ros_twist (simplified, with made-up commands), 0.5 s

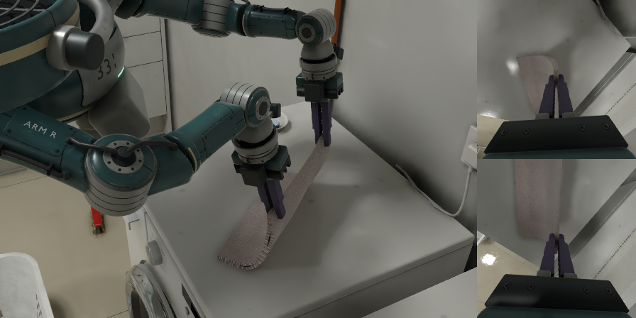R 385 63 139, 20 17 -96, 97 -16 17, 5. L 418 302 140, 17 -7 -98, 98 -13 17, 5. Camera 551 -658 772, -25 77 -58, 95 31 1

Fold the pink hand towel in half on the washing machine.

right_twist: {linear: {x: 0.107, y: -0.016, z: -0.122}, angular: {x: -0.03, y: -0.37, z: -0.04}}
right_gripper: {position: 0.006}
left_twist: {linear: {x: 0.110, y: -0.015, z: -0.121}, angular: {x: -0.04, y: -0.28, z: 0.00}}
left_gripper: {position: 0.005}
